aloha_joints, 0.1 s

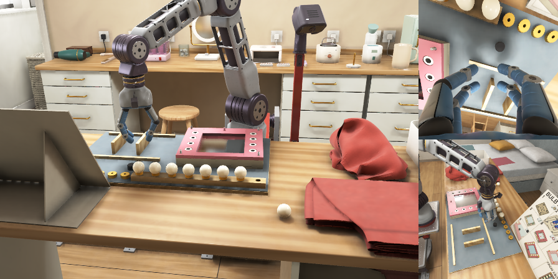R joints 35 15 98 0 67 37, 737 -288 896, 0 1 -100, 31 -95 -1, 33, tips 19 -25 146, 18 24 146, -18 25 146, -18 -25 147. Torso joints 180. Base. Camera 1786 86 1314, -92 -15 -37, -15 99 -2
[0.605, 0.263, 1.715, 0.006, 1.173, 0.647, 0.26, 0.019, -0.025, 0.146, 0.018, 0.024, 0.146, -0.018, 0.025, 0.146, -0.018, -0.025, 0.147, 0.180, 0.000, 0.000, 0.000]

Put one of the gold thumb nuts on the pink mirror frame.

[0.627, 0.368, 1.573, 0.002, 1.203, 0.286, 0.27, 0.019, -0.025, 0.146, 0.018, 0.025, 0.146, -0.018, 0.025, 0.146, -0.018, -0.024, 0.146, 0.180, 0.000, 0.000, 0.000]
